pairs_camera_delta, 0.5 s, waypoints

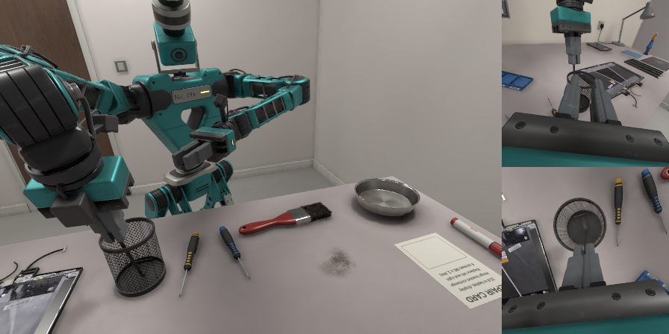R -202 94 378, 1 72 69, 99 -11 10, 5. L -137 -15 520, -50 46 -73, -86 -16 49, 20. Camera 369, -7 -91 -41

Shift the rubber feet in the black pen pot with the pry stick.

R: position x=+0 y=-18 z=+1 rotation rx=+2.9 ry=-2.1 rz=+0.2 grip=-5 | L: position x=+0 y=+0 z=+0 rotation rx=+0.0 ry=+0.1 rz=+0.1
